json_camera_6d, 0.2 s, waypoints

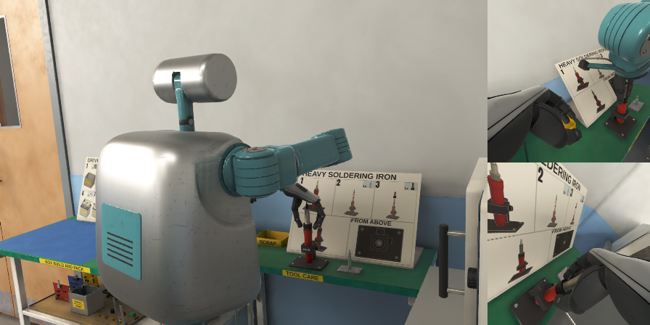R 203 194 1472, 6 98 17, 96 -1 -29, 33, tips 16 22 124, 21 71 125, 4 71 125. L 16 126 1564, 45 88 -17, -72 24 -65, 21, tips 15 -29 124, 21 -65 126, 4 -65 125. Base. Camera 586, -7 -98 -17
{"right": {"position": [0.203, 0.194, 1.472], "rotation": [0.281, -0.181, 0.942, 0.958, -0.011, -0.288], "gripper": 0.033, "thumb": [0.016, 0.022, 0.124], "index": [0.021, 0.071, 0.125], "middle": [0.004, 0.071, 0.125]}, "left": {"position": [0.016, 0.126, 1.564], "rotation": [0.534, -0.415, -0.737, -0.717, 0.240, -0.655], "gripper": 0.021, "thumb": [0.015, -0.029, 0.124], "index": [0.021, -0.065, 0.126], "middle": [0.004, -0.065, 0.125]}, "base": [0.000, 0.000, 0.000]}

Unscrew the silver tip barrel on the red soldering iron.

{"right": {"position": [0.203, 0.194, 1.472], "rotation": [0.680, -0.169, 0.714, 0.731, 0.072, -0.679], "gripper": 0.033, "thumb": [0.015, 0.022, 0.124], "index": [0.021, 0.071, 0.125], "middle": [0.004, 0.072, 0.125]}, "left": {"position": [0.017, 0.126, 1.565], "rotation": [0.534, -0.415, -0.737, -0.717, 0.240, -0.655], "gripper": 0.021, "thumb": [0.015, -0.028, 0.125], "index": [0.021, -0.065, 0.126], "middle": [0.004, -0.065, 0.125]}, "base": [0.000, 0.000, 0.000]}
